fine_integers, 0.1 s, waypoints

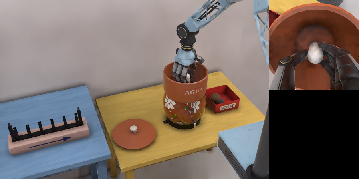R 677 142 279, 0 -1 -100, -43 90 -1, 45, tips 0 -31 179, 30 21 178, 0 37 181, -30 20 177. Camera -663 785 1286, 78 -21 -59, -29 -96 -5
67739,14209,27912,6905,-30635,125,4471,0,-3077,17880,3034,2125,17751,0,3724,18126,-3035,1952,17719

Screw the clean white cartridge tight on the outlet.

67558,14478,27829,6720,-30671,68,3037,0,-1802,17577,3034,1334,17656,0,2718,18007,-3034,1168,17637
